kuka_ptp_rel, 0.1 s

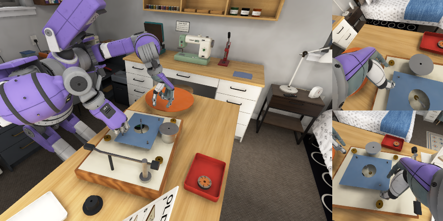R joints 135 73 -86 119 94 -79 70, 460 -219 1017, -23 41 -88, 92 -19 -33, 30, tips 15 15 124, 15 76 125, 6 43 74, -10 40 66. L joints 138 17 -93 85 85 -87 111, 571 -30 1018, -12 -38 -92, -76 -56 33, 32, tips 15 -14 124, 15 -80 125, 6 -44 74, -10 -40 66. Torso joints 355. Base. Camera 741 -649 1423, -19 80 -56, 97 25 3

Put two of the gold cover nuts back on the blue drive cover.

R: PTP_REL {A1 -0.71, A2 1.00, A3 0.66, A4 1.20, A5 0.26, A6 1.59, A7 -6.19}
R: GRIP(31.7)
R: SET_thumb({thumb_x -0.1, thumb_y -2.0, thumb_z 0.2})
R: SET_index({index_x 0.5, index_y 3.3, index_z -0.2})
L: PTP_REL {A1 -0.18, A2 0.04, A3 -0.30, A4 -0.06, A5 -1.66, A6 1.33, A7 -4.35}
L: GRIP(32.3)
